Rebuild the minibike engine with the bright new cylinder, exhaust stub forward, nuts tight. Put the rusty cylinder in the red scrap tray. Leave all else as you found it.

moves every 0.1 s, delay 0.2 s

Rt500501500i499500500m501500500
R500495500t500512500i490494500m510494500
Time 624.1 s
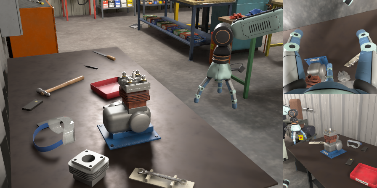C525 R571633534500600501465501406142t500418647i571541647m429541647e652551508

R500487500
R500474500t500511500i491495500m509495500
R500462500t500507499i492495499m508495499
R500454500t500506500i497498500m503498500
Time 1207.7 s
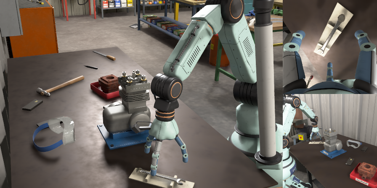C525 R513659470495600491539510591142t500419647i570540647m430540647e567547525

R500494500t500499500
R500488500t500505500i495497500m505497500
R499487500500497500500t500513500i490494500m511494500
R499491500501494500500t500512500
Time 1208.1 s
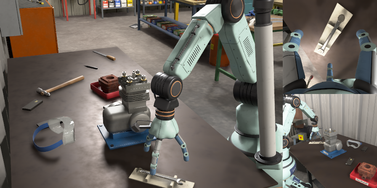C525 R513657470495600491539510591142t500419647i570540647m430540647e568546525

R497495500501490501500t500510500i491495500m510495500
R496500501502487502500t500506500i491495500m510494500
R495502502502485502500t500505500i491495500m510494500
R495503501501485501500t500505500i491495500m510494500
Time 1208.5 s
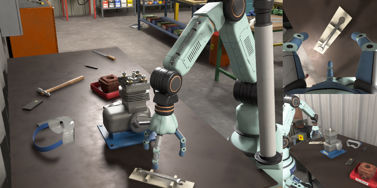C525 R512654470495600493526509596117t500433647i558533647m443533647e569546526

R495503501501485501500t500506500i491495500m510494500
R495502501502485502500t500507500i491495500m510494500
R495502501502485502500t500508500i491495500m510494500
R496502501502485502500t500508500i490495500m510494500
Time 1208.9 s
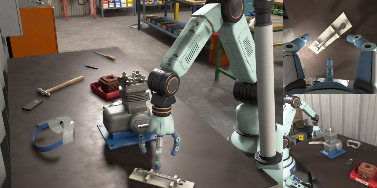C525 R510655471495600493506507600098t500439647i548528647m454527647e567546525

R495502501502485501500t500509500i490494500m510494500
R495502501501485501500t500508500i490494500m511494500
R495503501501485502500t500508500i489494500m511494500
R496503501502485502500t500511500i489494500m511494500
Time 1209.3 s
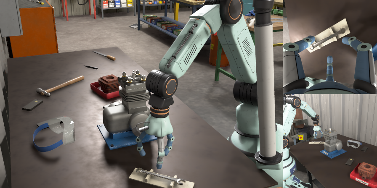C525 R508656471494600495480504598071t500450647i536521647m467519647e566547524

R496502501502485501500t500512500i488493500m510494500
R495502501502485501500t500512500i493496500m505497500
R495502501502485501500t500513499i494496499m504498499
R495502501502485501500t500513499
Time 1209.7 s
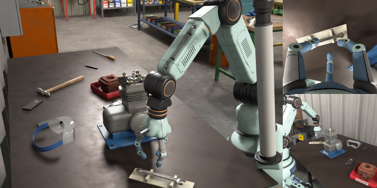C525 R506657472493600496461501592047t500462647i525515647m477513647e565548523

R495502501502485501500t500508497i488493495m511493495
R496502501502486501500t500504500i499499500m501499500
R496503501502485501500t500507498i491495496m508495497
R496503501502485501500t500516494i482490490m517490491
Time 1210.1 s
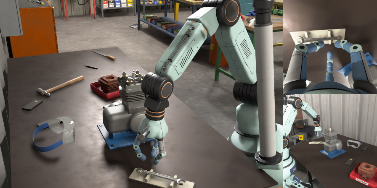C525 R504658472492600498439497579025t500475645i516509645m484509644e563549522

R495502501502485501500t500501500i499499500m501500500
R495502501502486501500t500495503i508505504m492505504
R497501501501491501500
Rt500496502
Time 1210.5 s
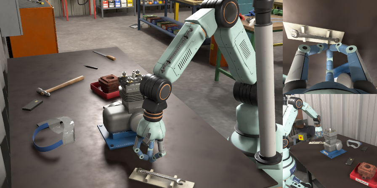C525 R502659473491600499424494565009t500483643i509505641m491505642e563550522

hold
hold
R498501500501494500500
R496502500502488500500i501500500
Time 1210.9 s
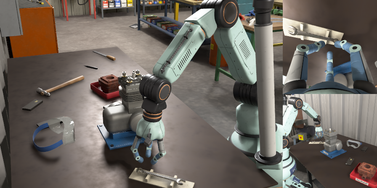C525 R502659473491600499421493561030t500476647i520511646m480511647e562550522

R495503501503485501500
R496503501503484501500
R496502501502485500500
R495502501502485500500
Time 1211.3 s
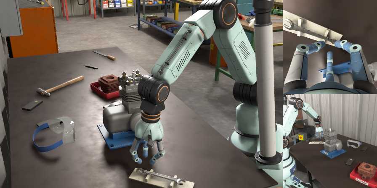C525 R500660473490599501410490543031t500476647i520512647m480512647e561551521

R495502501502485501500
R495502501502485501500
R496502501503485500500
R496502501503485500500
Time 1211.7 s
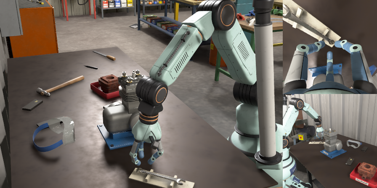C525 R498661474489599502404489524031t500476647i520512647m480512647e560552520

R496503501503485500500
R496504501502485500500
R497504501502485500500
R498503501503486500500
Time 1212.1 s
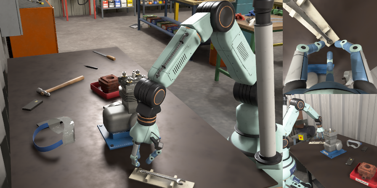C525 R496663474489599503401489497031t500476647i520512647m480512647e559553519

R498504500503485500500
R499505500503485500500
R500505500503485500500
R500505500502486500500
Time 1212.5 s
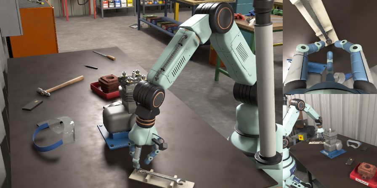C525 R495664475488599505404489475031t500476647i520512647m480512647e558554518

R500505500502487500500
R500504500502489500500
R500502500501493500500
hold
